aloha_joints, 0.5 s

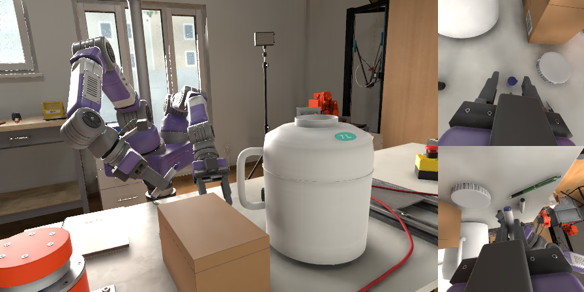R joints 68 26 4 88 34 69 51, 334 -516 890, 50 50 -71, -71 70 0, 16. L joints -50 91 9 40 -38 23 20, 460 -457 819, 40 -59 -70, -83 -56 0, 52. Torso joints 138. Camera 711 -1111 1134, -33 92 -22, 94 33 -5
[-0.874, 1.587, 0.156, 0.706, -0.665, 0.394, 0.342, 0.55, 1.183, 0.451, 0.064, 1.542, 0.595, 1.207, 0.896, 0.17, 0.138]

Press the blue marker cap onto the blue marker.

[-0.874, 1.587, 0.156, 0.705, -0.665, 0.394, 0.341, 0.07, 1.183, 0.451, 0.064, 1.542, 0.595, 1.207, 0.895, 0.07, 0.138]
